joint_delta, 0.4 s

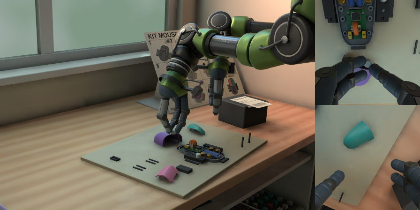R joints -17 10 80 39 -99 79, 471 -29 92, 0 0 -100, 52 -86 0, 71, tips 0 -44 146, 12 43 146, -12 43 147. L joints -17 6 81 -39 -95 -80, 490 168 71, 0 0 -100, 11 99 0, 2, tips 0 11 146, 12 -11 148, -12 -7 146. Torso joints 734. Base. Camera -137 1069 457, 58 -77 -29, -79 -61 3

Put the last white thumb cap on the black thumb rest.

R500501498500501500501t500500500i500500500m500500500 L507390595505492532498t500497499i500505498m500500500 B500500500
